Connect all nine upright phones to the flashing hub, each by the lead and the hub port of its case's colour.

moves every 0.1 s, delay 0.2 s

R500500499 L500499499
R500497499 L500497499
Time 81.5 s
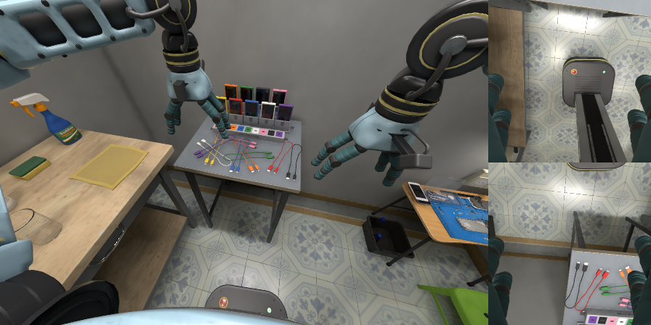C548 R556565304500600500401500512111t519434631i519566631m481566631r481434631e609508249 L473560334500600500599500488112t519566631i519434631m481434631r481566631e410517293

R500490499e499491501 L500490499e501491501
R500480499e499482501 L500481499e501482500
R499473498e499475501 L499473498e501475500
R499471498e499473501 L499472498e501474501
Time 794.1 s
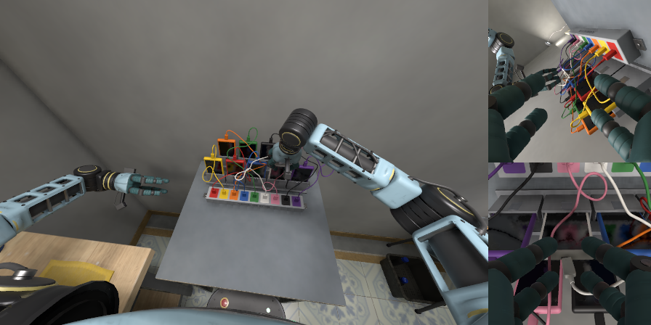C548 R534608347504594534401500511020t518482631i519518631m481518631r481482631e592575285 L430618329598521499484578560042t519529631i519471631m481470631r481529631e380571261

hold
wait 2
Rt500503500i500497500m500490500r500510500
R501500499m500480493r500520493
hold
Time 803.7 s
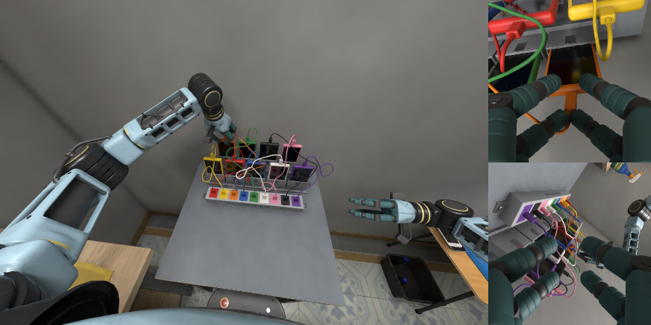C548 R588618310405521522470422445020t518482631i519518631m481518631r481482631e624574230 L481598372510594533404500528014t519516632i519485631m481492629r481508629e419568306

L498504500
L498505500
L498507500
L498508500
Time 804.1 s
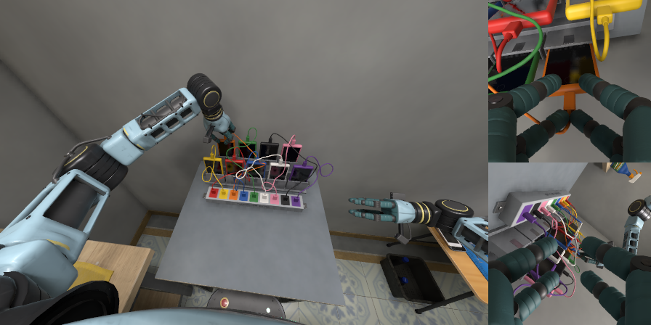C548 R588618310405521522470422445020t518482631i519518631m481518631r481482631e624574231 L481599373510594534404500528014t519516632i519485631m481492629r481508629e419568306

L498509500
hold
hold
L499507500498500501500
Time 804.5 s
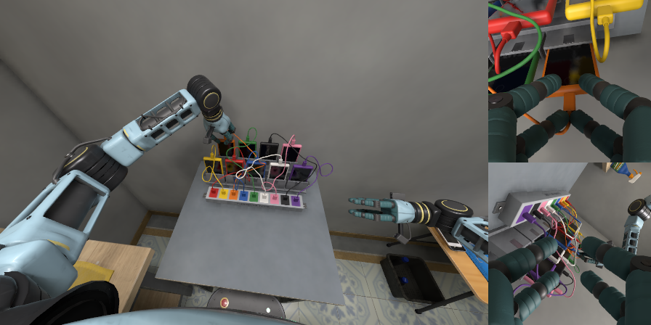C548 R588618311405521522470422445020t518482631i519518631m481518631r481482631e624574232 L481599373510593534404500528014t519516632i519485631m481492628r481508628e419569306

L499505500497501501500
L499503500496501501500
L498504500
L499506500
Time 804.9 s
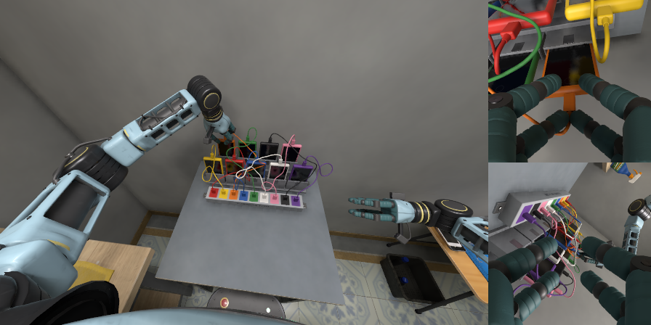C548 R588618311405521522470422445020t518482631i519518631m481518631r481482631e624574232 L481599373510594534404500529014t519516632i519485631m481492628r481508628e419568307

L499508500
L499510501
L499512501
L499513501
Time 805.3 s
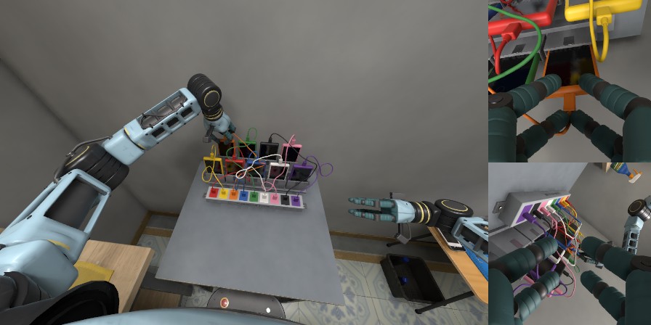C548 R588618311405521522470422445020t518482631i519518631m481518631r481482631e624574232 L481599373510594532404500529014t519516632i519485631m481492628r481508628e420568307

hold
L498513501
hold
hold
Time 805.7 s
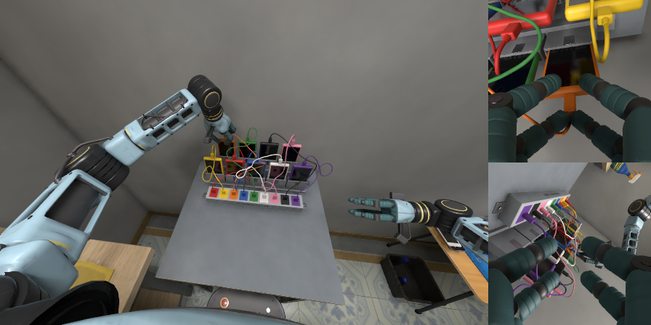C548 R588618311405521522470422444020t518482631i519518631m481518631r481482631e624575232 L481600374510594533404500529014t519516632i519485631m481492627r481508627e420569307

R499500502500500500500 L499506500499500501500t499502499i500497500m500488504r500512504
L500500499500500501500m500485505r500514505
L500499499m500484505r500515505
L500496499t500501500m500488504r500512504
R499498497 Lm500499500r500502500
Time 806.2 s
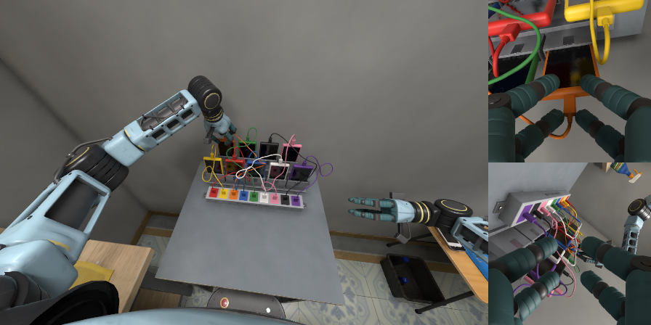C548 R588618311405521522470422445020t518482631i519518631m481518631r481482631e624574231 L481600373510594534404499529018t518517631i519483631m481482631r481519631e420568306

L499495496m500503499r500497499
L498492493
L497486489
L494481481
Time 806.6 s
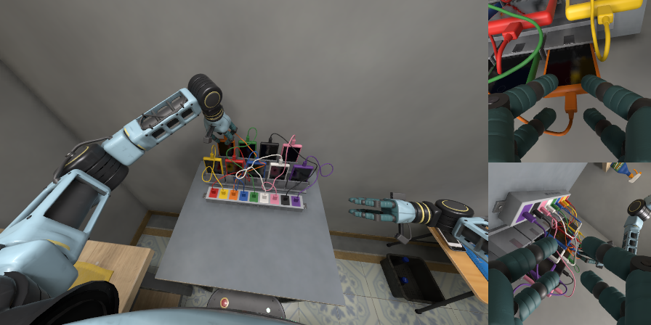C548 R588618310405521522470422444020t518482631i519518631m481518631r481482631e624574231 L481598372510594534404499529019t518518631i519482631m481480631r481520632e419568306

L491479472m500501500r500499500
L487482465r500499500
L483488462
L480497462
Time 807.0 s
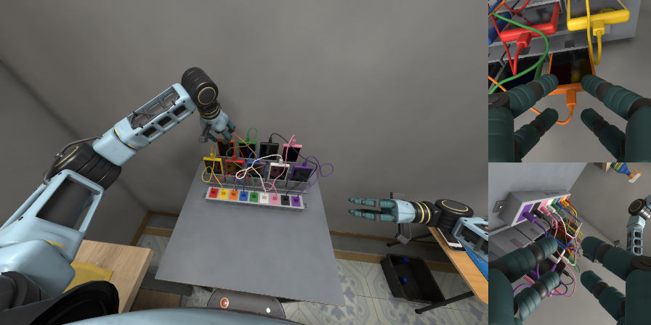C548 R588618310405520522471422444020t518482631i519518631m481518631r481482631e624574230 L479592364510594534404499529019t518518631i519482631m481481631r481519631e414567304

L478506465
L477516469499499500500
L478524476
L482532486
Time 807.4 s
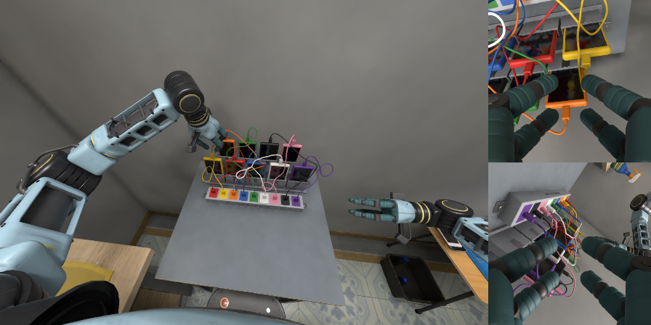C548 R588618310405520522470422444020t518482631i519518631m481518631r481482631e624574231 L472592353510593534404499529019t518518631i519482631m481482631r481518631e405569298

L487536496
L493532504
L496525508499500500500
L499515506
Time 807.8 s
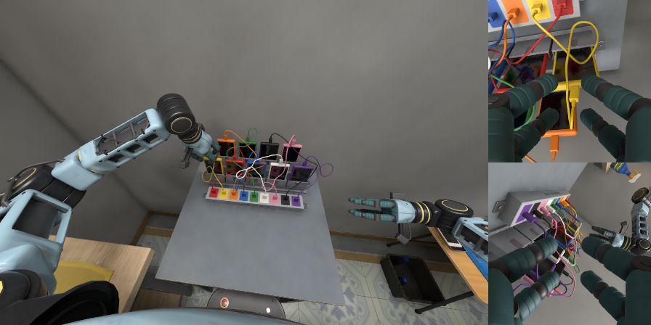C548 R588618311405521522470422444020t518482631i519518631m481518631r481482631e625574231 L468603350510594534404500528019t518518631i519482631m481482631r481518631e400572293

hold
hold
hold
hold
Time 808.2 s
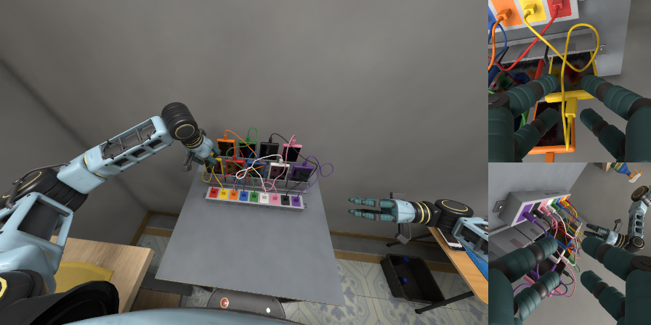C548 R588618310405521522470422444020t518482631i519518631m481518631r481482631e625574231 L468607352509594533404500528019t518518631i519482631m481482631r481518631e400573293

hold
L499500501
L500500503
L500501505
L501501506
L501501506
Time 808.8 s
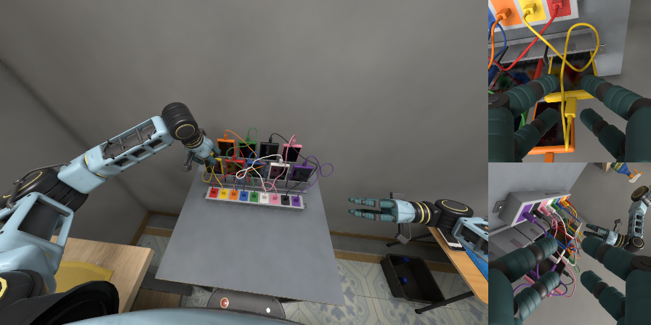C548 R588618311405521522470422444020t518482631i519518631m481518631r481482631e625574231 L468607353509594533404500528019t518518631i519482631m481482631r481518631e401573293

L501501506
L501501506
L500501504
L500501502
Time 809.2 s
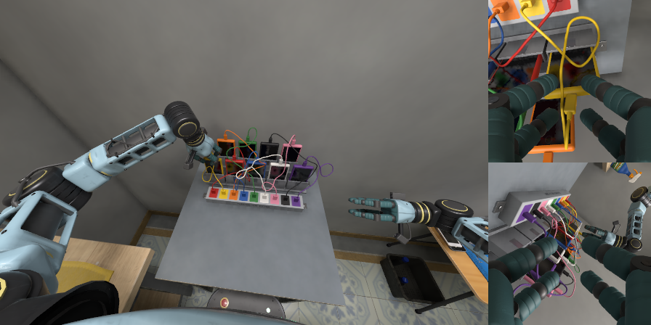C548 R588618310405521522470422444020t518482631i519518631m481518631r481482631e624574231 L468608355509594533404500528019t518518631i519482631m481482631r481518631e402574294

hold
hold
Lt500499500i500501500m500502500r500498500
Lt500498500i500503500m500520493r500480493
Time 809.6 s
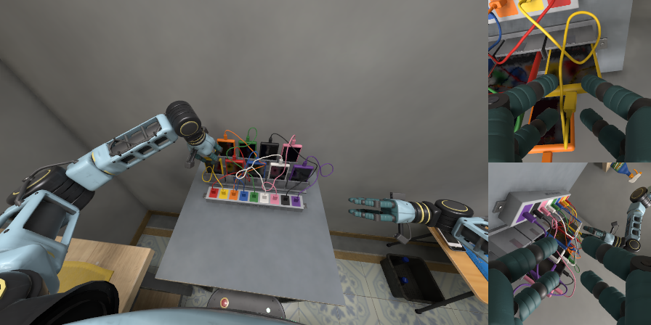C548 R588618310405521522470422444020t518482631i519518631m481518631r481482631e624574231 L469608356509594533404500528019t518518631i519482631m481482631r481518631e402574295

hold
Li500502500
Lm500516492r500484492
L499499499m500520490r500480489
hold
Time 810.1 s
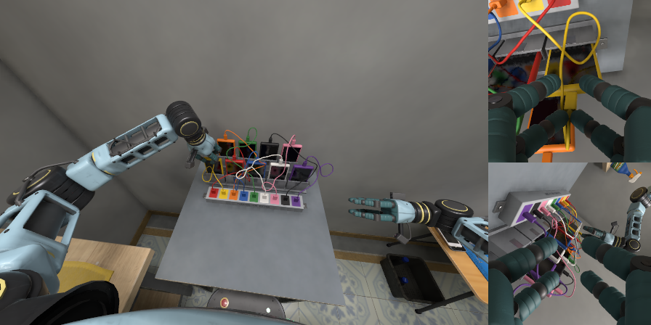C548 R588618310405521522470422444020t518482631i519518631m481518631r481482631e625574231 L469608356509594533404500528015t518516631i519485631m481492629r481508629e402574295

hold
hold
hold
L498500499
L497500500
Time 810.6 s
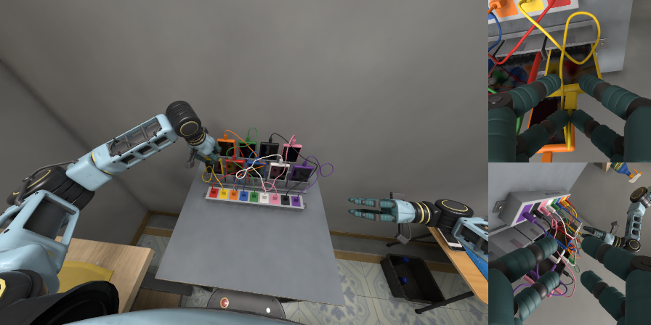C548 R588618310405521522470422444020t518482631i519518631m481518631r481482631e625574231 L469608356509594533404500528015t518516631i519485631m481492629r481509629e402574295

L496501500500501500500
L497503500
L498505500
L499506500
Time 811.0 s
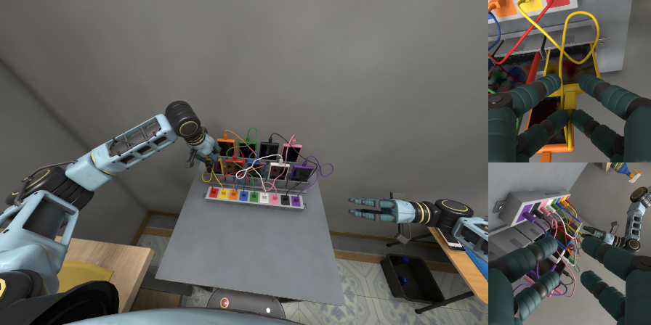C548 R588618311405521522470422444020t518482631i519518631m481518631r481482631e624574231 L468608356510594533404500529015t518516631i519485631m481492629r481509629e402574294

L499508500
L499509500
L498510500
hold
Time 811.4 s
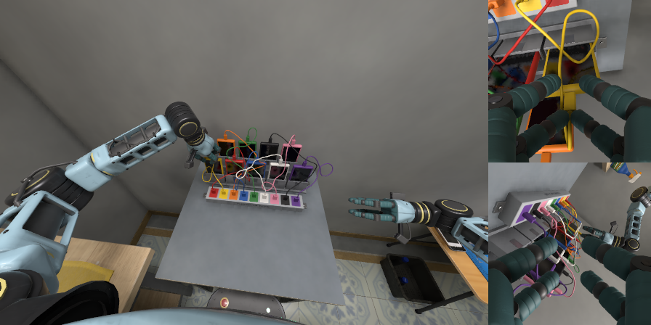C548 R588618311405520522470422444020t518482631i519518631m481518631r481482631e624574231 L468609357510594534404500529015t518516631i519485631m481493629r481509629e402574295

hold
hold
Rt500489500i500511500m500511500r500489500 L499504500499500500500t500503500i500497500m500487503r500512503
L500499499500500501500m500484503r500514503
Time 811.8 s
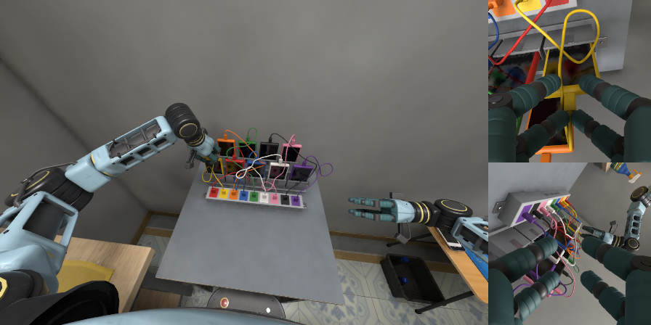C548 R588618311405520522470422444020t518482631i519518631m481518631r481482631e624575232 L468609358510593535404500529015t518516631i519485631m481493628r481509628e402574295

L500498499t500502500m500482504r500515504
Lm500488502r500511502
Lm500499500r500501500
L499496496m500504499r500497499
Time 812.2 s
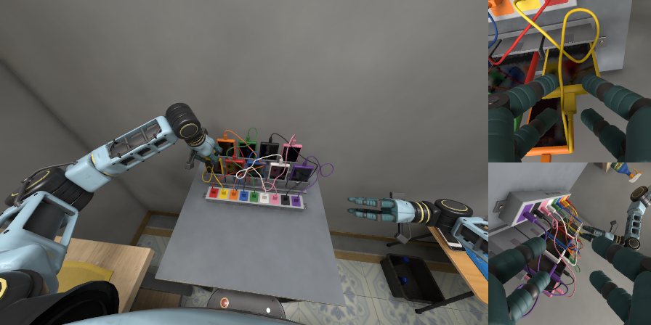C548 R588618310405521522470422445041t518471631i519528631m481529631r481472631e625574230 L468609356509593534404499529020t518518631i519482631m481477632r481522632e402574294

L497491491500500499500e495494498
L495485484500501497500r500497500
L489484475499506487500m500502500r500498500
L484487467498511476500
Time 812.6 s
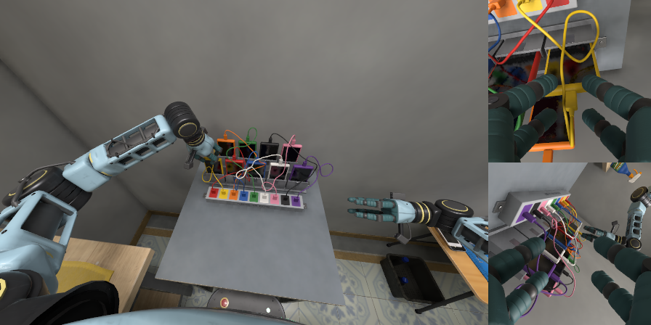C548 R588618310405521522470422445042t518471631i519529631m481529631r481471631e624574231 L468607354510593535404500530020t518518631i519482631m481481631r481520631e400573293

L479494465497515467500
L477499466497517463500
L476505471497517462500
L474509475498516462500
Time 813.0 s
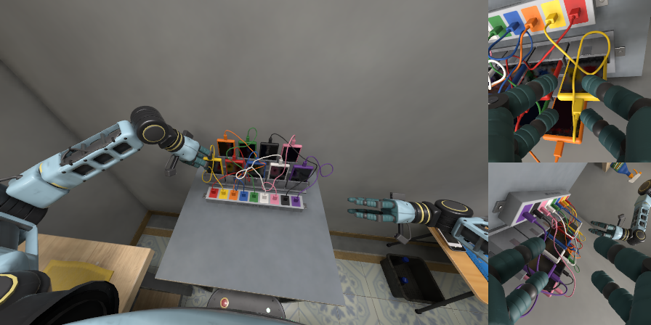C548 R588618311405521522470422444042t518471631i519529631m481529631r481471631e625574231 L463604343543586528415529543020t518518631i519482631m481482631r481518631e384568276

L471513480499515462500
L468515483499514462500
L462519485499514461500
L457521486500513462500
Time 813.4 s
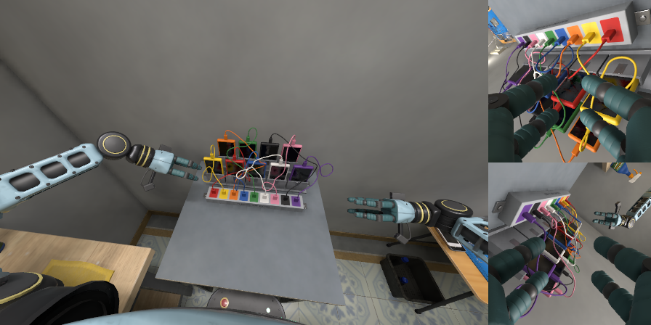C548 R588618311405521522470422444042t518471631i519529631m481529631r481471631e625574231 L456608335579560513444562555020t518518631i519482631m481482631r481518631e377559262

L450522487501511468500
L446522488501508477500
L450518490e506526501
L459514493e505520499
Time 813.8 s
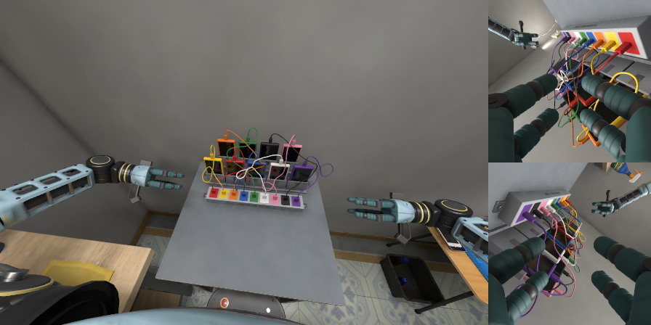C548 R589618311405521522470422445042t518471631i519529631m481529631r481471631e625574231 L440614330597526501479577560020t518518631i519482631m481482631r481518631e378567261

L474508496
hold
L496501499500500500500
hold
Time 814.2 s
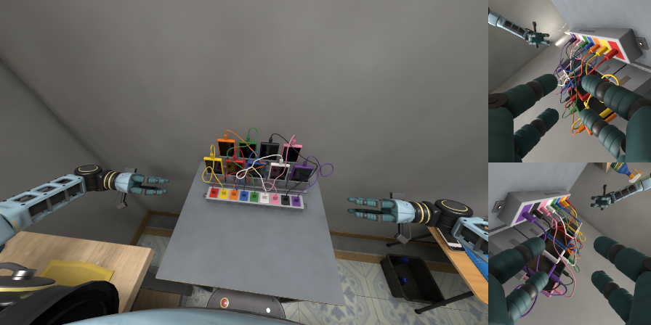C548 R589618311405521522470422444042t518471631i519529631m481529631r481471631e625574231 L430618329598522499483578561020t518518631i519482631m481482631r481518631e379571261

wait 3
L501500499
R501500498 L502500499
hold
hold
R500499499
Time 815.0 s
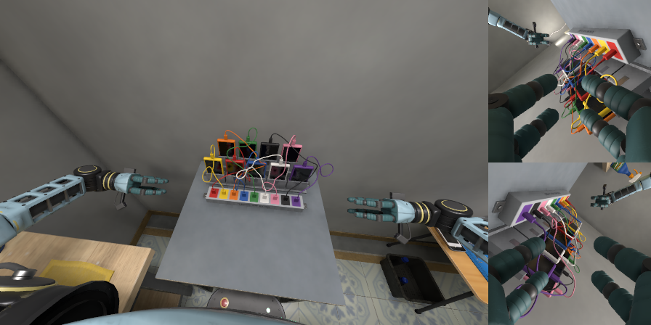C548 R589618311405521522470422445042t518471631i519529631m481529631r481471631e625574231 L430618329598521499483578561020t518518631i519482631m481482631r481518631e379572261

hold
hold
Lt500511500i500489500m500489500r500511500
hold
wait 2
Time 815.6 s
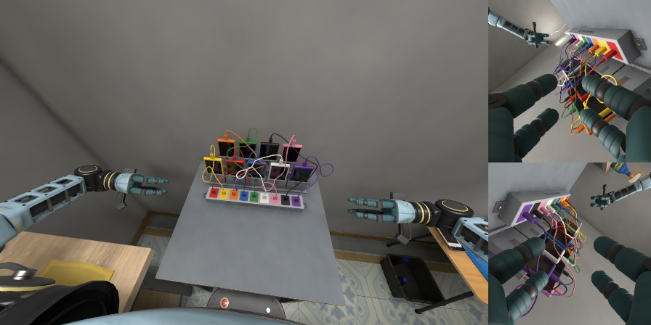C548 R589618311405521522470422444042t518471631i519529631m481529631r481471631e625574231 L430618329598521499483578561029t518523631i519478631m481478631r481522631e379572261

hold
hold
hold
hold
